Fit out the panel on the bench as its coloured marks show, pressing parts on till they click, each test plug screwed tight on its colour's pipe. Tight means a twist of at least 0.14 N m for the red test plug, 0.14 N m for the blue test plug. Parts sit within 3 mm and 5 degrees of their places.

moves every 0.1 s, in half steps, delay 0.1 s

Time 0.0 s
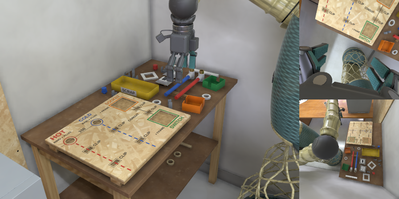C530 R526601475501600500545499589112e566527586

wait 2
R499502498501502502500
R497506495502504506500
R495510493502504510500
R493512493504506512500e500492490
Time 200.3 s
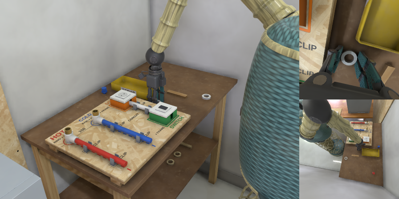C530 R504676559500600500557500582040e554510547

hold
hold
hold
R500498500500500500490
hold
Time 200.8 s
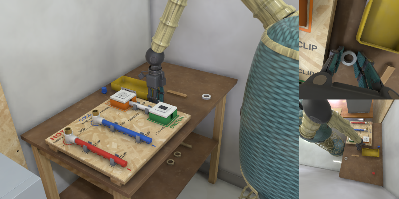C530 R504676559500600500557500582040e554510547

R500500500
hold
hold
hold
R500478500
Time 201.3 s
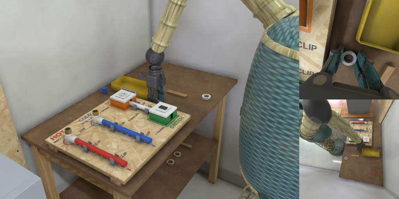C530 R504677559500600500557500582039e554510547

R500454500
R500426497e550454494
R499408496500498500500
R492398489500496500500
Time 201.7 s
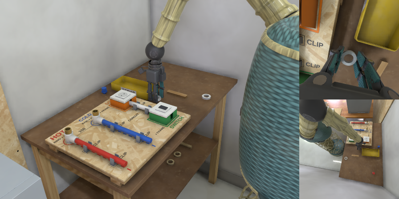C530 R504668559500600500557500582039e560504546

R479402478499492498500
R458422458502486499500
R438448443502480499500
R426474430502474499500
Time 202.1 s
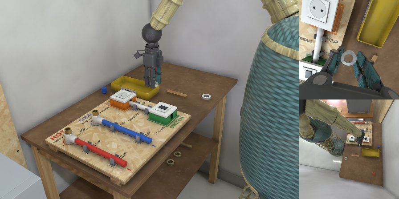C530 R497646553499600501550499587039e568492538

R423490425501474502500e458510476
R423500425501474502500
R423500425501472502500
R421500423501472502500
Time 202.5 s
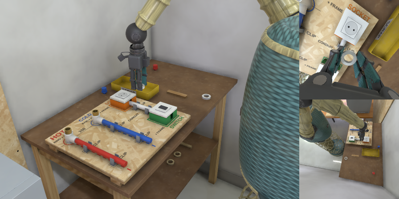C530 R483644539500600502534498594039e561494533

R421500423501472502500
R423500425501472502500
R424500427501474502500e452528473
R423500425503474500500e452530473
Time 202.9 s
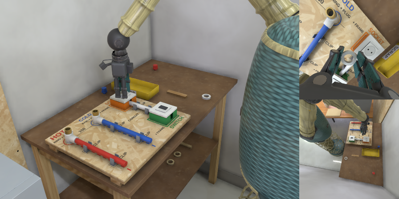C530 R466644523499600503514497599039e550498525

R423500425503474500500e451532469
R423500425501472502500
R424500424501472502500
R424500427503474500500
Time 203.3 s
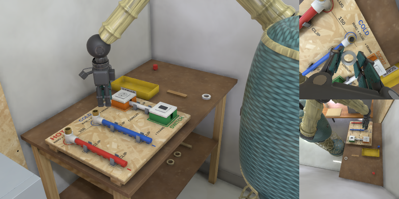C530 R449644506498600505494495600039e539506518

R423500425503474500500
R423502425503474500500
R425504425503474500500e451548466
R432510431503474500500e454552469
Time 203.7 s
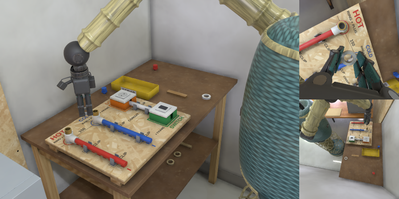C530 R433644490497600506474493596039e528514509

R440518442501478502500e458550468
R458526458500486500500
R478528479500492500500
R493518493
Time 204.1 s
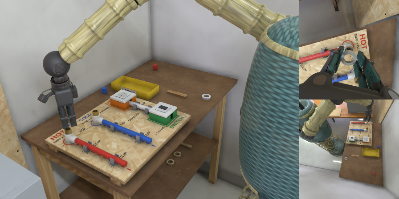C530 R420648477497600507459492591039e519525502

hold
R501498502
hold
hold
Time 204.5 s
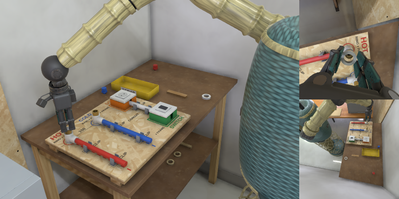C530 R419650477496600507458492590039e518527502

hold
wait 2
R501500502
hold
hold
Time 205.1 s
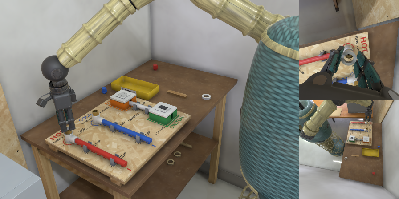C530 R419650477497600507458492590039e518527502

hold
R499506498
R496512498500500503500
R496516498
R500514500
